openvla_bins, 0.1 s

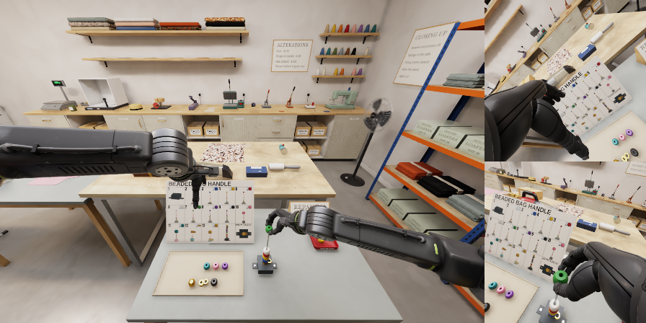R 98 233 562, -50 75 43, -2 -51 86, 19, tips 13 24 104, 20 55 105, 6 56 104, -8 36 47, -19 35 42. L -122 88 464, 0 86 51, 2 51 -86, 81, tips 13 10 103, 18 -89 104, 3 -90 105, -11 -90 102, -24 -88 86. Base. Camera 735, 0 -86 -51

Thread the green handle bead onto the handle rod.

128 139 135 128 128 128 13 128 128 128 128 128 128 128 128 128 128 128 128 128 128 128 128 128 128 128 128 128 255 128 128 128 128 128 128 128 128 128 128 128 128 128 128 128 128 128 128
